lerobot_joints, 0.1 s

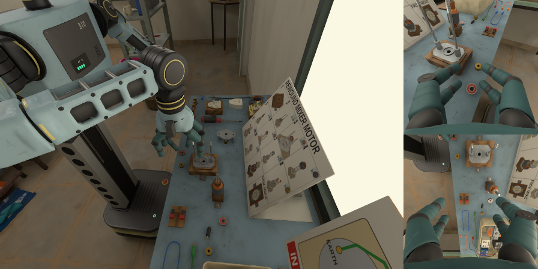R joints 91 56 -90 107 -90 91 -132, 462 -229 252, 0 0 -100, 100 6 0, 86, tips 19 -51 131, 19 51 131, -19 51 131, -19 -51 131. L joints 24 37 -74 106 25 -21 101, 392 -52 59, 39 -76 -52, -89 -46 1, 34, tips 19 25 131, 19 -25 131, -19 -25 131, -19 24 131. Torso joints 779. Base. Camera 589 -543 619, -15 70 -70, 99 14 -7
{"right_j1.pos": 90.9, "right_j2.pos": 55.9, "right_j3.pos": -90.0, "right_j4.pos": 107.2, "right_j5.pos": -89.6, "right_j6.pos": 90.6, "right_j7.pos": -132.3, "right_grip.pos": 77, "right_thumb_x.pos": 18.5, "right_thumb_y.pos": -51.0, "right_thumb_z.pos": 131.1, "right_index_x.pos": 18.6, "right_index_y.pos": 51.3, "right_index_z.pos": 130.8, "right_middle_x.pos": -18.6, "right_middle_y.pos": 51.2, "right_middle_z.pos": 131.5, "right_ring_x.pos": -18.6, "right_ring_y.pos": -51.2, "right_ring_z.pos": 131.5, "left_j1.pos": 24.5, "left_j2.pos": 37.0, "left_j3.pos": -73.6, "left_j4.pos": 106.0, "left_j5.pos": 24.7, "left_j6.pos": -20.7, "left_j7.pos": 101.3, "left_grip.pos": 30, "left_thumb_x.pos": 18.6, "left_thumb_y.pos": 25.0, "left_thumb_z.pos": 131.1, "left_index_x.pos": 18.6, "left_index_y.pos": -25.1, "left_index_z.pos": 131.2, "left_middle_x.pos": -18.6, "left_middle_y.pos": -24.6, "left_middle_z.pos": 131.0, "left_ring_x.pos": -18.6, "left_ring_y.pos": 24.1, "left_ring_z.pos": 131.2, "t1.pos": 779.1, "forward.pos": 0.0, "left.pos": 0.0, "turn_left.pos": 0.0}

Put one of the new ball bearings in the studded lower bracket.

{"right_j1.pos": 90.9, "right_j2.pos": 55.9, "right_j3.pos": -90.0, "right_j4.pos": 107.2, "right_j5.pos": -89.6, "right_j6.pos": 90.6, "right_j7.pos": -132.3, "right_grip.pos": 77, "right_thumb_x.pos": 18.5, "right_thumb_y.pos": -50.6, "right_thumb_z.pos": 131.1, "right_index_x.pos": 18.6, "right_index_y.pos": 51.8, "right_index_z.pos": 130.4, "right_middle_x.pos": -18.6, "right_middle_y.pos": 50.7, "right_middle_z.pos": 131.5, "right_ring_x.pos": -18.6, "right_ring_y.pos": -50.7, "right_ring_z.pos": 131.5, "left_j1.pos": 24.0, "left_j2.pos": 36.6, "left_j3.pos": -73.6, "left_j4.pos": 105.2, "left_j5.pos": 24.3, "left_j6.pos": -20.2, "left_j7.pos": 101.1, "left_grip.pos": 31, "left_thumb_x.pos": 18.6, "left_thumb_y.pos": 25.1, "left_thumb_z.pos": 131.0, "left_index_x.pos": 18.6, "left_index_y.pos": -25.3, "left_index_z.pos": 131.2, "left_middle_x.pos": -18.6, "left_middle_y.pos": -25.1, "left_middle_z.pos": 130.9, "left_ring_x.pos": -18.6, "left_ring_y.pos": 24.6, "left_ring_z.pos": 131.2, "t1.pos": 779.0, "forward.pos": 0.0, "left.pos": 0.1, "turn_left.pos": 0.0}
